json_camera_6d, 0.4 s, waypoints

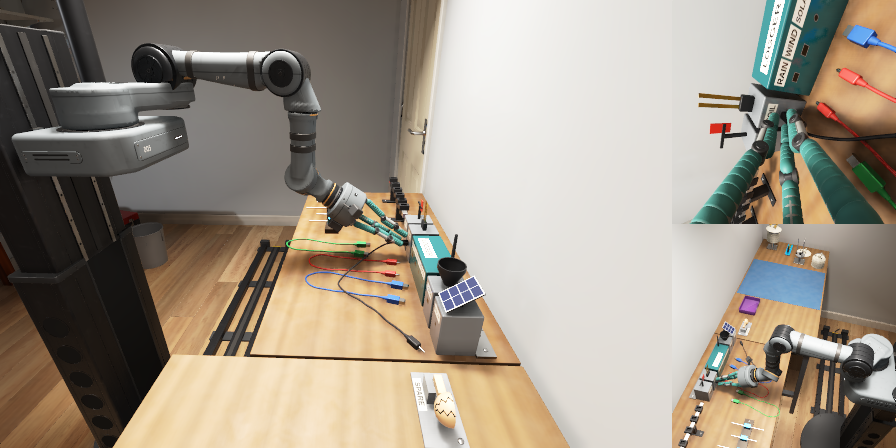R 168 36 849, 84 51 19, -31 74 -59, 15. Base. Camera 457, -1 -91 -42
{"arm": {"position": [0.168, 0.036, 0.849], "rotation": [0.445, -0.440, -0.780, -0.309, 0.742, -0.594], "gripper": 0.015}, "base": [0.000, 0.000, 0.000]}

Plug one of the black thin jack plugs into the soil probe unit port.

{"arm": {"position": [0.166, 0.036, 0.850], "rotation": [0.445, -0.440, -0.780, -0.309, 0.742, -0.595], "gripper": 0.031}, "base": [0.000, 0.000, 0.000]}
